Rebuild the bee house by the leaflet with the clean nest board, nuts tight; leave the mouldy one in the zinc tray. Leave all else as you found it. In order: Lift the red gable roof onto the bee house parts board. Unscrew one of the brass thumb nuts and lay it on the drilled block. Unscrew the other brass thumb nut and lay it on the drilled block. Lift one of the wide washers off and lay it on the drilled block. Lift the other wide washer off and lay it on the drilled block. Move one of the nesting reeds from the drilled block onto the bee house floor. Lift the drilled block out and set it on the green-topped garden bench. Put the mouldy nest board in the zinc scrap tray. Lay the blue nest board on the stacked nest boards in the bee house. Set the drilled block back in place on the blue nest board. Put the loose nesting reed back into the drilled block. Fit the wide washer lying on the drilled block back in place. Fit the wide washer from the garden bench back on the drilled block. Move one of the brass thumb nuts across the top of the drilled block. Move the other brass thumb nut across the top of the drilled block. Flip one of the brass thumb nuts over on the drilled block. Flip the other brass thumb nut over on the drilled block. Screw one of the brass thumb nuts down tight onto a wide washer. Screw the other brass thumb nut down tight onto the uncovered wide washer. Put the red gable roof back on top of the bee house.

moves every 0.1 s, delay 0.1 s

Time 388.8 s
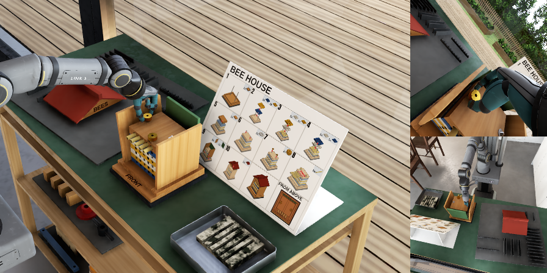C538 R468739587500600500566500576016t510518604i515556605m505538553e391674520

R504480484500503500500i499506501m500499506
R507485471500506500500t501499501i499504501m500500505
R509492459500509500500m500500504
R510495455500509500500t501500500
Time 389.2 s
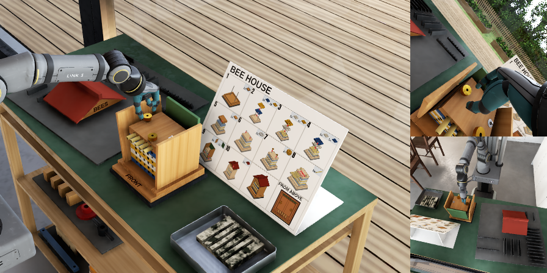C538 R469733580500600500569500573022t512515604i513563605m505537560e389673518

R509496457500509500500
R509496462500507500500m500500501
R506498473500505500500
hold
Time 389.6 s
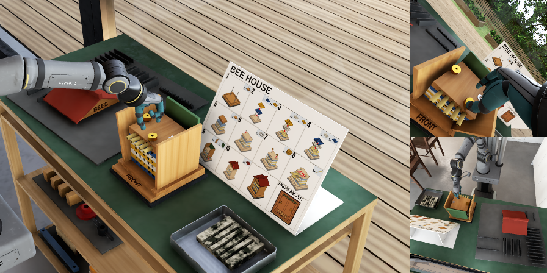C538 R472732566500600501576499565022t512515604i513563606m505536562e385670514

hold
hold
R501507500t500501500i499499500
R501515500t501504500i500495499
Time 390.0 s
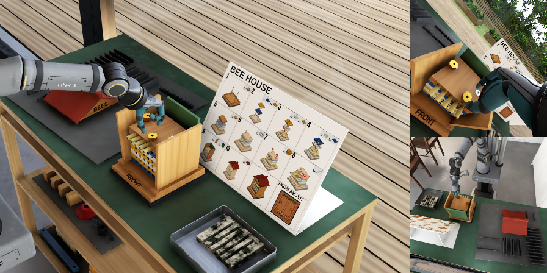C538 R473732564500600500577500564022t512515604i513563606m505536562e384670514

R501522500t501501500i500499500
R501522500t500501500
R500516500
hold
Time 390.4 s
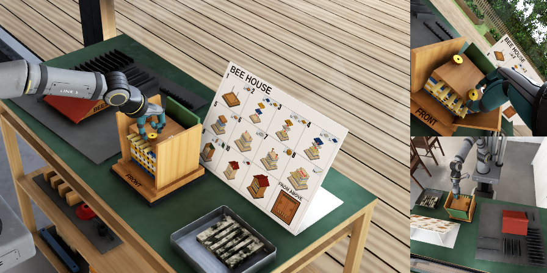C538 R473739564500600500576500564020t513517604i513562605m505536562e386671514

R500501500500501500500
Rt500502500i500497500
Rt500504500i500494500
hold
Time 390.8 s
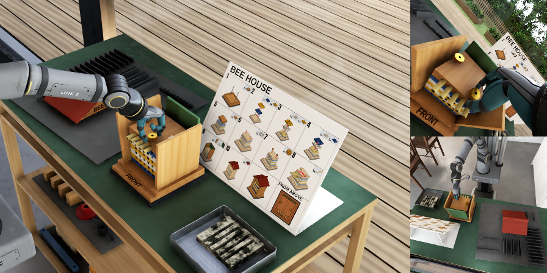C538 R473740564500600500577500564019t513517604i513561606m505536562e386671514

Rt500504500i500494500
Rt500504500i500494500
Ri500494500
Rt499500500i500497499
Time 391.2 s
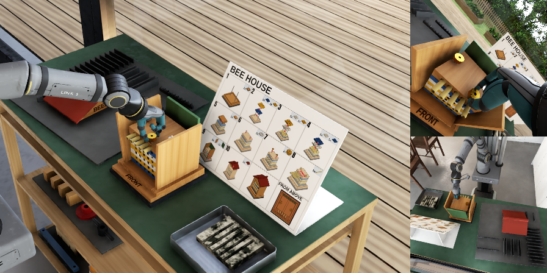C538 R473740564500600500577500564012t513521604i513555606m505536562e386671514

Rt500506498i501492497m500500499
Rt501514496i502486495m500500497
Rt502519495i503484494
Rt502518495m500500497
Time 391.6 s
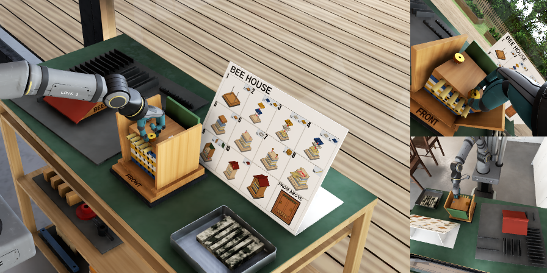C538 R473740564500600500577500564010t512522604i513552605m505537561e386671514

Rt502518495i503484494m500500497
hold
Rm500500497
hold
hold
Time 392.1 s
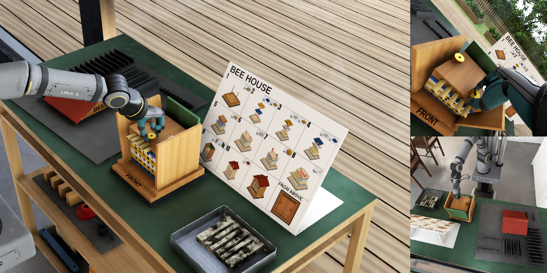C538 R473740564500600500577500564010t512522604i514552605m505537557e386671514

R503494500500494500500m500500498
R507489501500486500500
R514489501500472500500
R520494502500460500500t503517495m500501498
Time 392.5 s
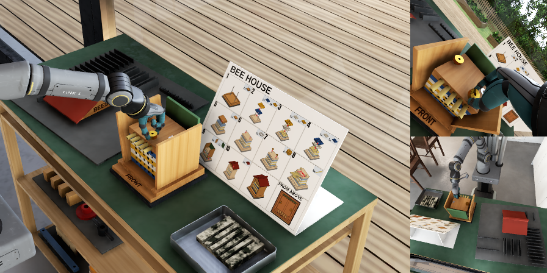C538 R474737564500600500570500571010t512522604i514552605m505537554e387671514

R524498502500450500500
R525500503501447500500
R523501502501452500500
R518501501501461500500
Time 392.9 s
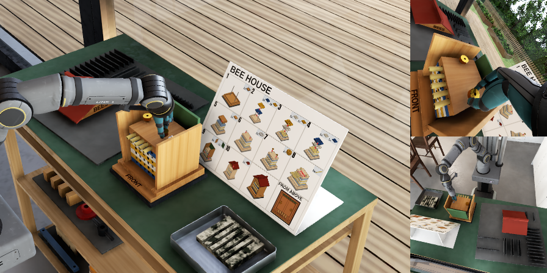C538 R482736565500600500519500598010t513522604i514552605m505538553e404680512

R511500500500476500500
R505500500
hold
hold
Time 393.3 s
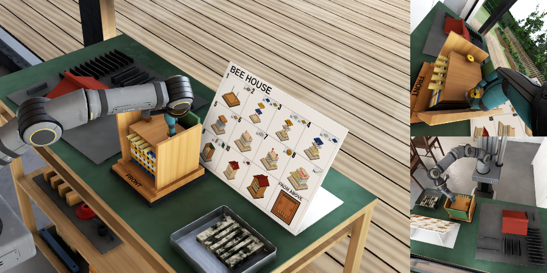C538 R486737565500600500491500600010t513522604i514552605m505538553e417694515

hold
R500499501
R500500501
R500501501
R500502501
R500502500
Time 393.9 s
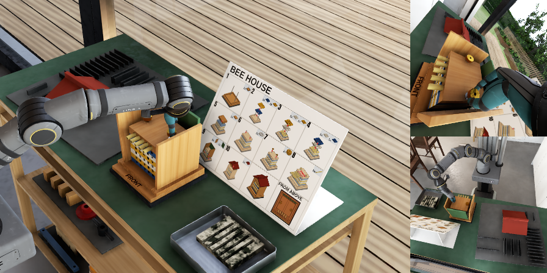C538 R486737565500600500492500600010t513522604i514552605m505538553e417694515

R500502500500502500500
R500502500500516500500
R500501500500533500500
R500500499500551500500t503518494
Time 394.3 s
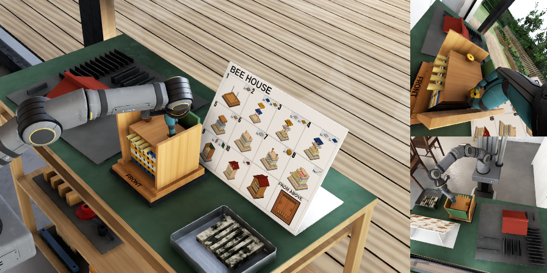C538 R486738566500600500496500600010t513522604i514552605m505538553e416693514

R500500499500562500500
R500500499499566500500
R500500499499567500500
R500500499499565499500t504516495
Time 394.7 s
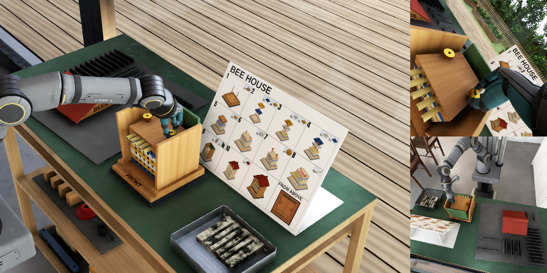C538 R486738565499600499560501580010t513523604i514553605m505538553e401678515

R500500500500564499500
R500500500500562499500
R500500500499561499500
R500499500498547499500
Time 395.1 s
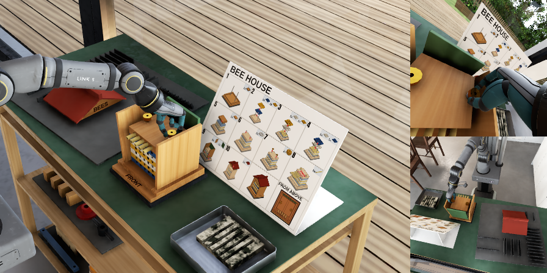C538 R486738565498600501599501516009t514524604i514553605m505538553e391675526

R500498501498527499500
R500497500499510499500
R500497500
hold
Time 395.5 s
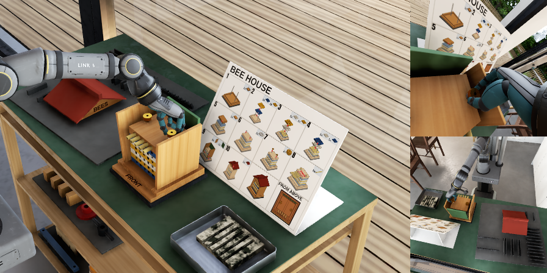C538 R486738565499600500597501474010t514523604i514553605m505538553e391678534

R500497500
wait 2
R500499500t503519494i502480493
R500500500t503516495i502483494
Rt501506499i501494499
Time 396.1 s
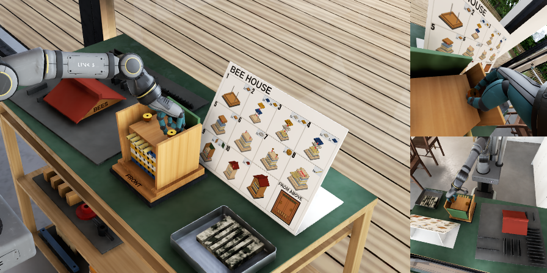C538 R486738565500600500597500474010t514523604i514553605m505538553e391678534

R500500500t500499500i501501500
Rt500499500i500502500
Rt500498500
Rt500498500i500502500
Rt500497500i500503500
hold
Ri500503500m500499503
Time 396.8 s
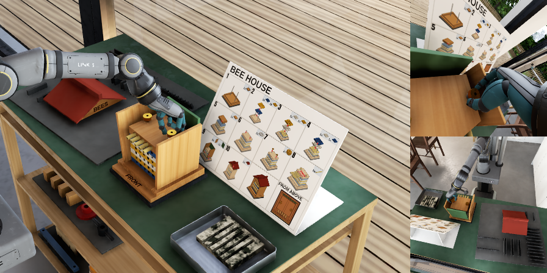C538 R486738565500600500597500474016t514520604i514558606m505538553e391678534

Ri499502500m500500505
R500500500500498500500t499498500i499503499m500500505
R500499499500487500500t499493500i499507499m500500505
R499499498500474500500t499493500i499508500m500500505
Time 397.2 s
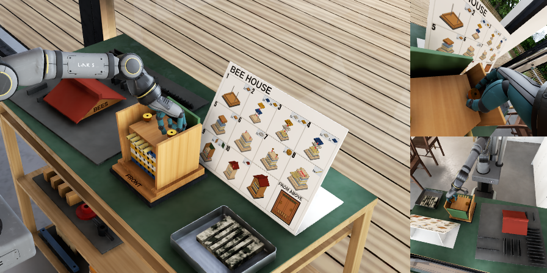C538 R486738565500600500597500475019t513518604i513561605m505537557e391678534

R498498496500464500500i500506500m500499504
R497498496500461500500t500497500
R497498496501461500500
R497498496501461500500
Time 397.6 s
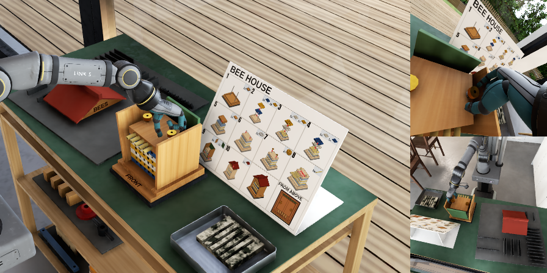C538 R485738564500600499599500516028t512512604i513567605m505536562e390675527

R497499496501461500500
R498498496501462500500
R499499491501473500500
R500499484
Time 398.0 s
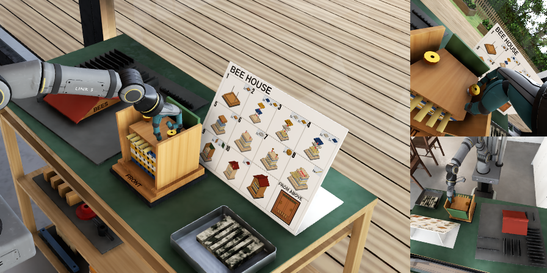C538 R484737563500600500581500559028t513511604i513568605m505536562e392674518

R496500481
R491500482500500501500
R486500489i500497500
R482500496
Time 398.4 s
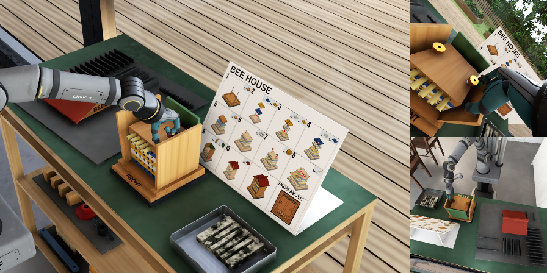C538 R482737557500600500577500564029t513511604i513569605m505536562e392673514

R483500504
R485500511
R493499516
R499500518i500501500
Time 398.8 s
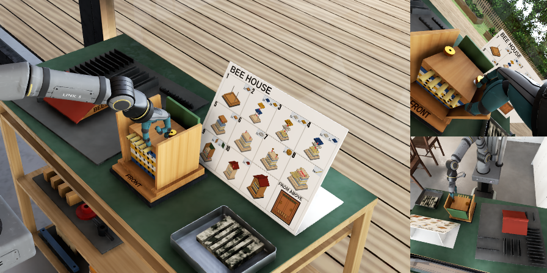C538 R476737558500600500577500564028t513511604i513567605m505536562e387671514

R508500516
R514501512
R519500505i500506501
R521500496i499508501
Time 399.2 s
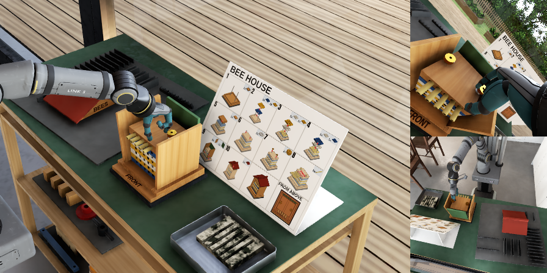C538 R478737564500600500577500564026t513511604i514562605m505536562e389672516

R518500487i498508500
R513500480i497506500
R502500479
R493500482i498497500
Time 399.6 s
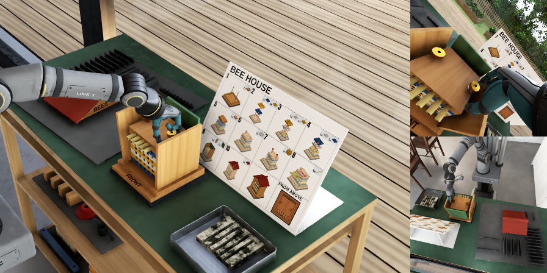C538 R483737560500600500577500564031t513511604i512573605m505536562e393674516

R487500488i499496500
R483500495i501496500
R483500504i501496500
R486499511i501498500
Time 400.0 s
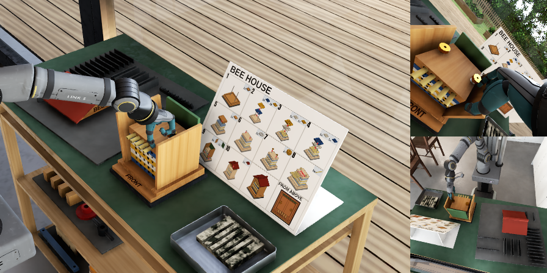C538 R479737556500600500577500564029t513511604i511569605m505536562e389672514

R492500517i501499500
R499500518
R508501516
R514500512i500502500
